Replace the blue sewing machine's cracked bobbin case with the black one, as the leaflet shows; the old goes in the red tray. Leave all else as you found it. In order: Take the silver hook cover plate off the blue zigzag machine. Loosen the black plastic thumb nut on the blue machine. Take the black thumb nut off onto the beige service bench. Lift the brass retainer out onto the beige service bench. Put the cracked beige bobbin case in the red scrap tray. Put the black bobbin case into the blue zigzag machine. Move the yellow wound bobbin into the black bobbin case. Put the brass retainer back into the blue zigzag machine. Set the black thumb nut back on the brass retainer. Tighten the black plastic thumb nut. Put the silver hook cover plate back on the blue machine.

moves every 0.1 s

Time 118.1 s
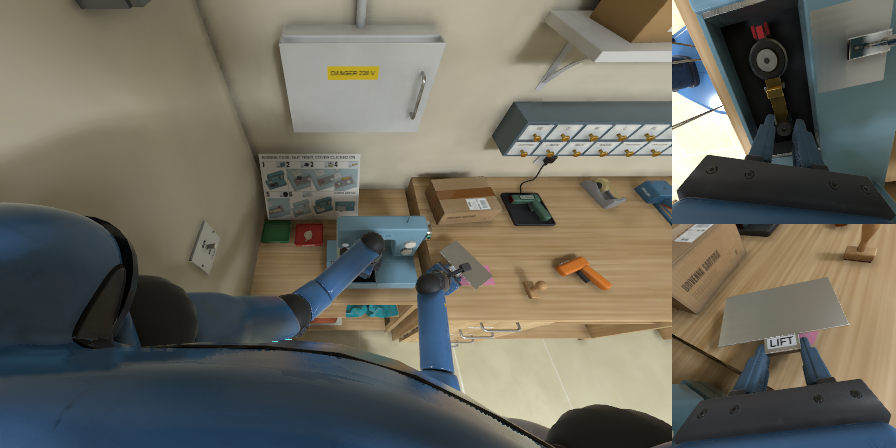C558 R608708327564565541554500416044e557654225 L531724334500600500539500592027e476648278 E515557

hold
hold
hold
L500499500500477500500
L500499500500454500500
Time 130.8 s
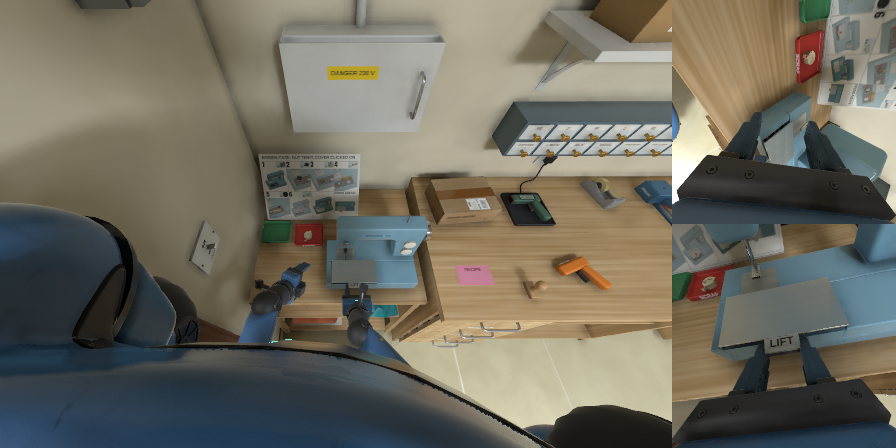C558 R520722318500564576600499501044e567653217 L475702324530571564526429566060e448641210 E515557

R500505500
R500504500
R500504499500500501514
hold
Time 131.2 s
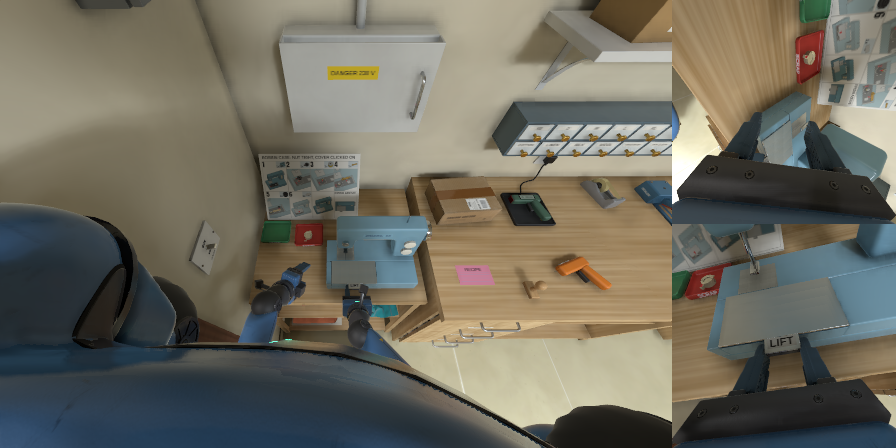C558 R520724318499564577600500501044e567653217 L475702324530571564526429566060e448641210 E515557

R501502500
R500501500
hold
R500500500
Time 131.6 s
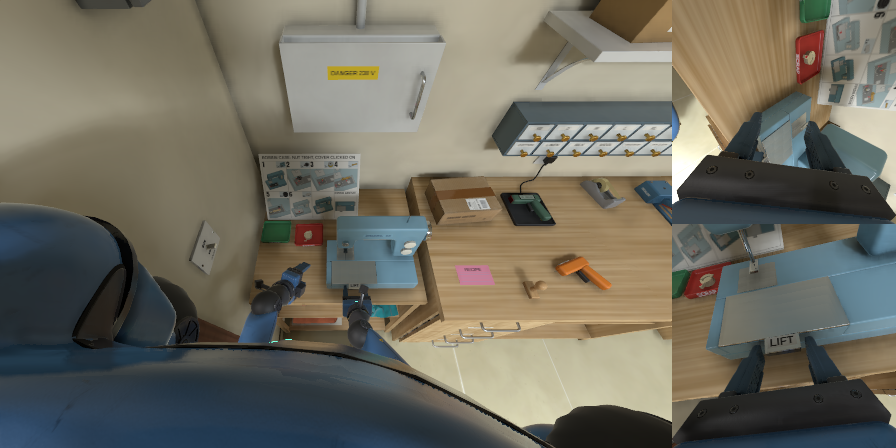C558 R520724318499564576600500501058e567653218 L475702324530571564526429566060e448641210 E515557

hold
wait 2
R500495499
R500489500
R500483504
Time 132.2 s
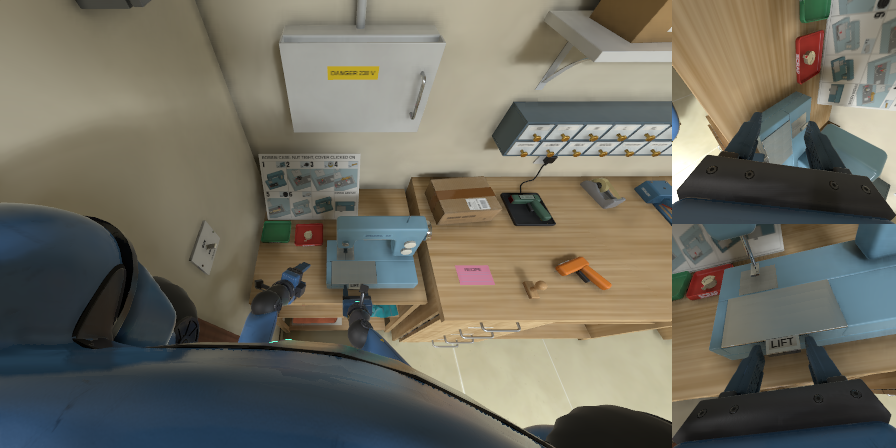C558 R520723318499564576600500501058e567653217 L475702324530571564526429566060e448641210 E515557

R500479510
R500481520
R499487528
R499496530
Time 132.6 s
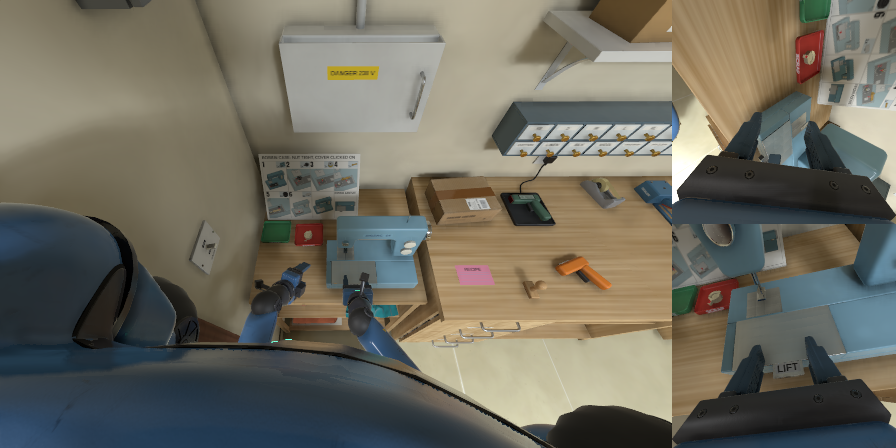C558 R520714326499565576600500501058e564653219 L475702324530571564526429566060e448641210 E515557

R500504527
R500508517
R500509508
R500509502
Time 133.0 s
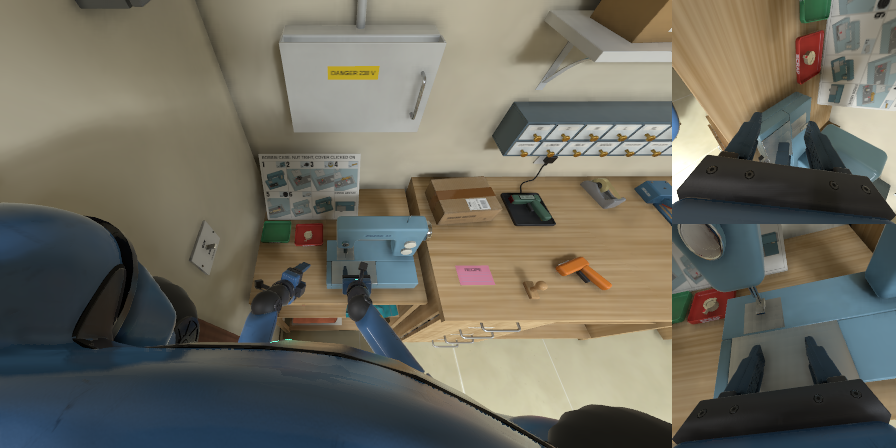C558 R519717335499564577600500501058e560654225 L475702324530571564526429566060e448641209 E515557

R501510499
R501512498
R502513498
hold
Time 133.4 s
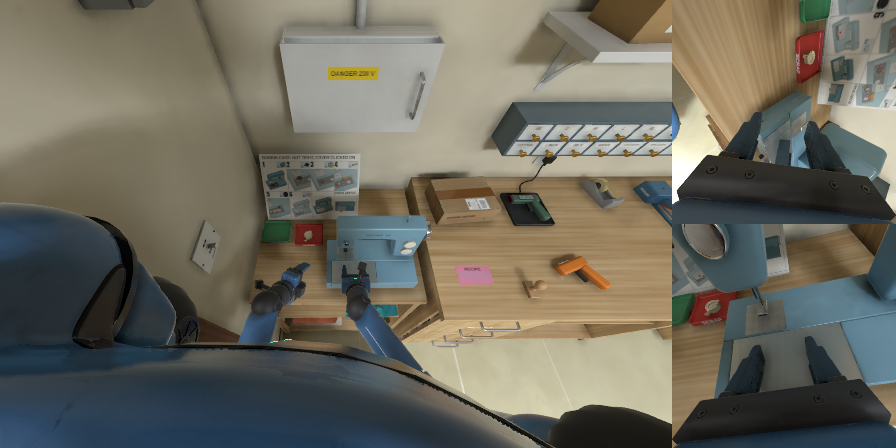C558 R519718336499563578600500501058e559654227 L475702325530571564526429565060e448641211 E515557

hold
hold
hold
R503509497
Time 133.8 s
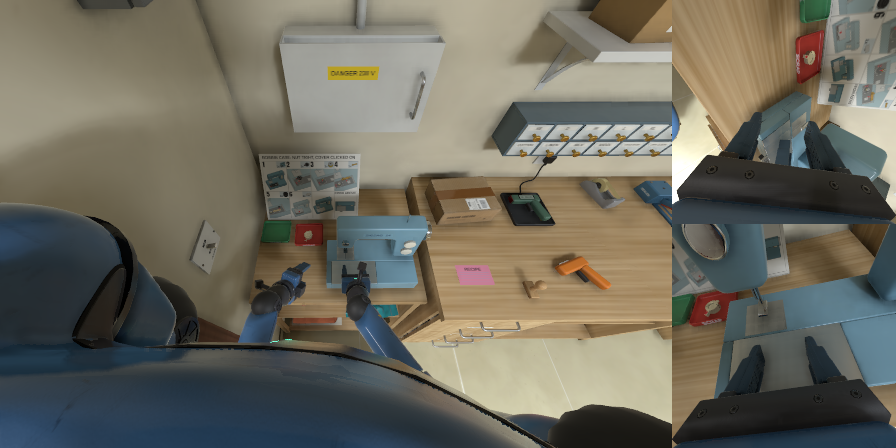C558 R519717336499562578600500501058e559654227 L475702325530571564526429565060e448641210 E515557

R503506496
R503499495
R502491492498500500512
R501483486
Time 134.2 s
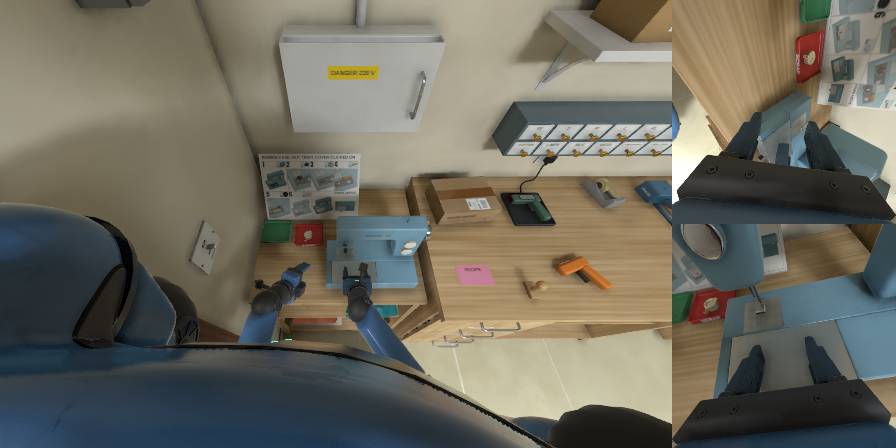C558 R520716333499564577600500501058e561654223 L475702324530571564526429566060e448641209 E515557

R503482476
R504484467
R503488461
R503492462
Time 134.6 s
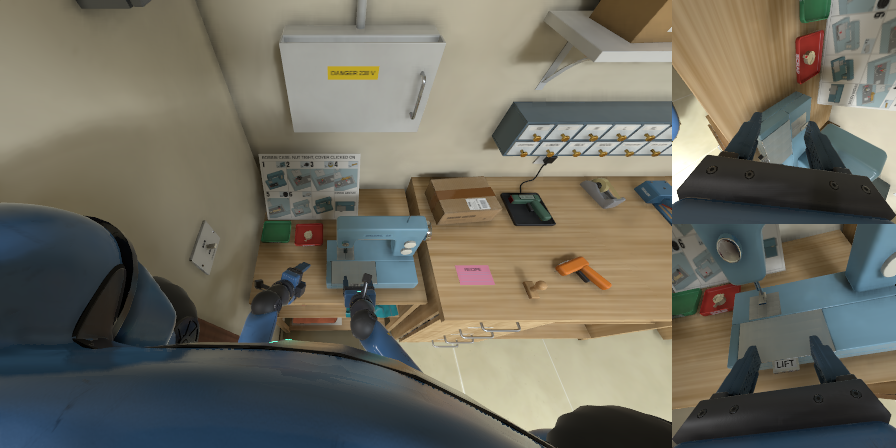C558 R521709320499565576600500501070e569652214 L475702324530571564526429566060e448641210 E515557

R504495467
R503497476
R501498485
R500499493
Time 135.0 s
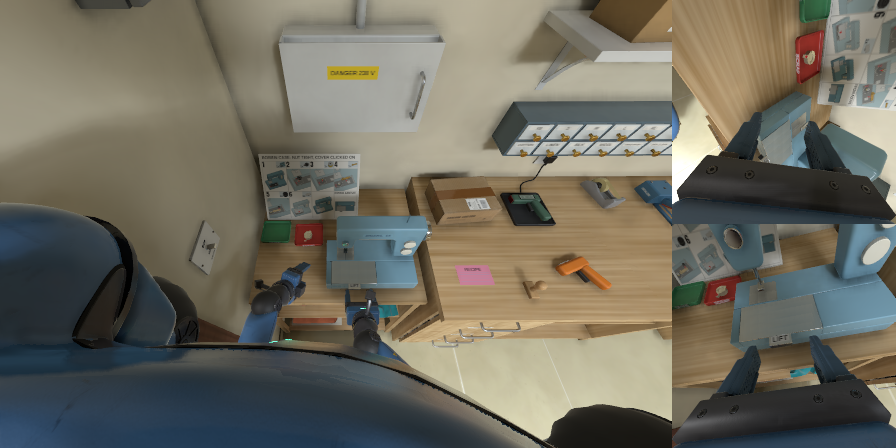C558 R522707308499564577600500501070e577650208 L475702324530571564526429566060e448641210 E515557

R500500496
hold
hold
hold
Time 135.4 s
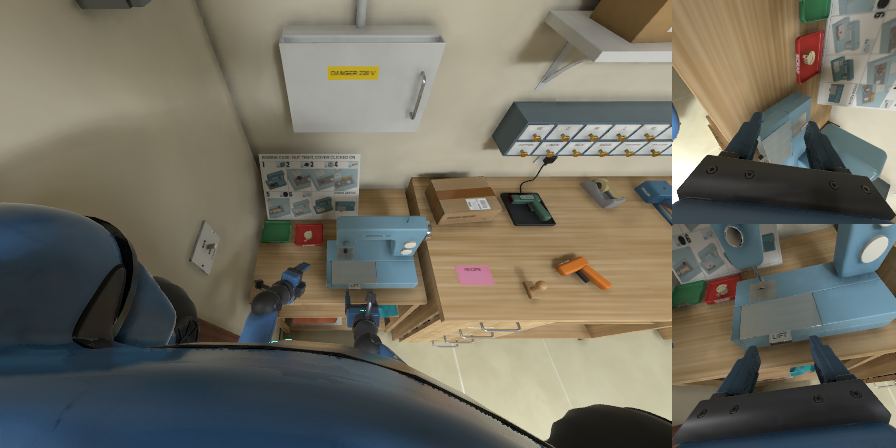C558 R522707307499564576600500501070e578649208 L475702324530571564526429566060e448641210 E515557

hold
hold
hold
hold
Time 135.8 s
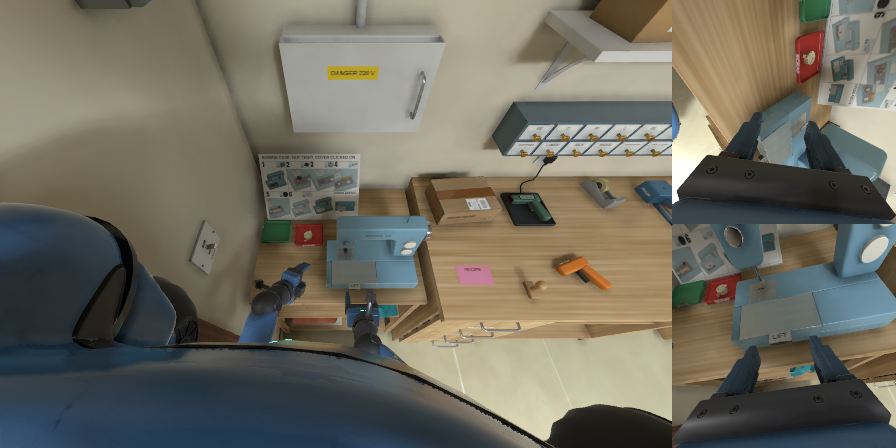C558 R522707307499564576600500501070e578649208 L475702324530571564526429566060e448641210 E515557

hold
hold
hold
hold
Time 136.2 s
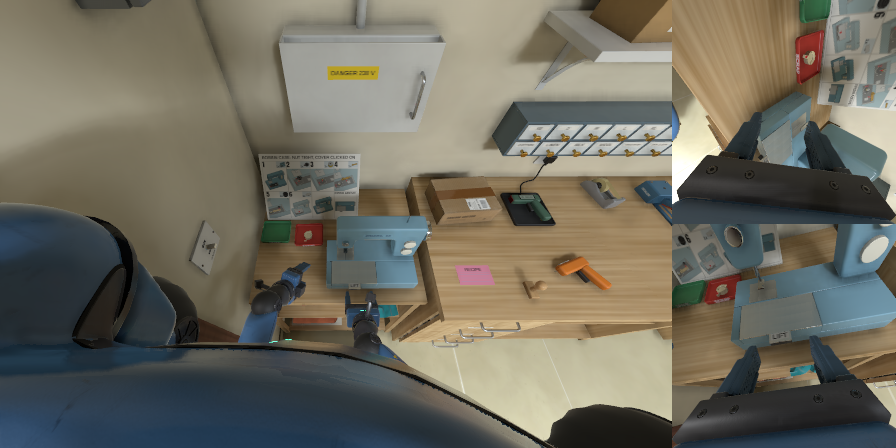C558 R522707307499564576600500501070e578649208 L475702324530571564526429566060e448641210 E515557

done
